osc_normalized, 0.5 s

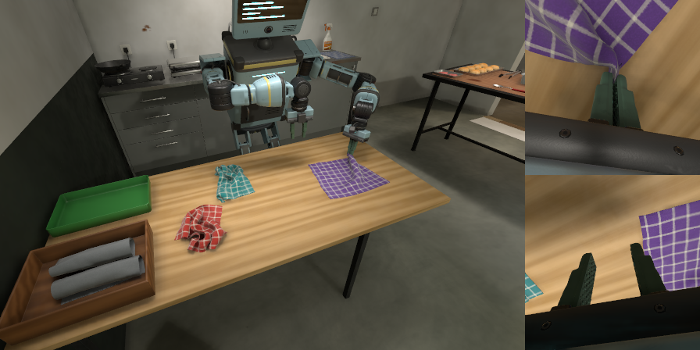R 460 12 163, 0 1 -100, 18 98 1, 40. L 510 277 37, 5 -17 -98, -95 -31 1, 3. Base. Camera 1348 -474 681, -76 27 -59, 36 93 -4

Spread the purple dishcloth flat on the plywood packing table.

[0.000, 0.000, 0.000, 0.000, 0.000, 0.000, 0.27, -0.138, 0.068, -0.016, 0.000, 0.000, 0.000, 0.95, 0.000, 0.000, 0.000]
